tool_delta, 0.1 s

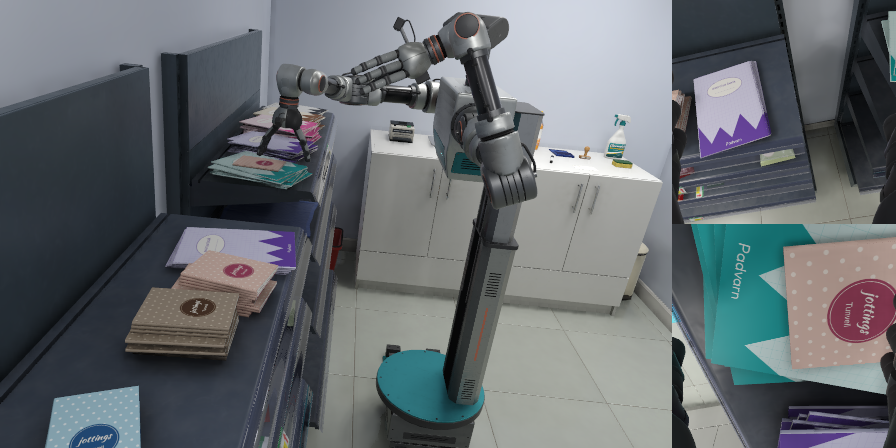R -120 474 1632, -3 100 1, -98 -3 17, 126, tips 0 -75 145, 23 74 147, 0 74 147, -23 74 147. L 88 178 1234, -85 53 8, 22 22 95, 126, tips 0 76 145, 23 -74 147, 0 -74 147, -23 -74 147. Base. Camera 1655, 4 40 92, 100 -9 0

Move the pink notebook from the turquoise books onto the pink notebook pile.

R501500509499500500500i500500500m500500500r500500500 L500501500500500500500
